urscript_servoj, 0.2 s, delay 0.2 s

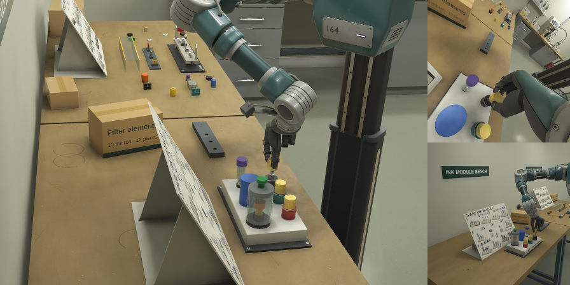R joints 87 13 -122 106 -73 85 45, 314 -33 113, -1 -1 -100, -74 -67 1, 18, tips 15 30 124, 25 62 125, 6 64 125, -10 43 56, -22 42 51. Torso joints 838. Base. Camera 1503 671 803, -72 -54 -43, -61 79 5
servoj([1.5220, 0.2222, -2.1232, 1.8435, -1.2700, 1.4818, 0.7917])
rq_move(207)
set_thumb([0.015, 0.030, 0.124])
set_index([0.025, 0.062, 0.125])
set_middle([0.006, 0.064, 0.125])
set_ring([-0.010, 0.043, 0.056])
set_little([-0.022, 0.042, 0.051])
set_torso([0.838])
set_base([0.000, 0.000, 0.0000])

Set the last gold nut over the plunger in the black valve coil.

servoj([1.5048, 0.2171, -2.1323, 1.8278, -1.2842, 1.4726, 0.7858])
rq_move(247)
set_thumb([0.016, 0.046, 0.120])
set_index([0.023, 0.054, 0.123])
set_middle([0.006, 0.056, 0.122])
set_ring([-0.010, 0.042, 0.056])
set_little([-0.021, 0.042, 0.051])
set_base([0.000, 0.000, 0.0001])
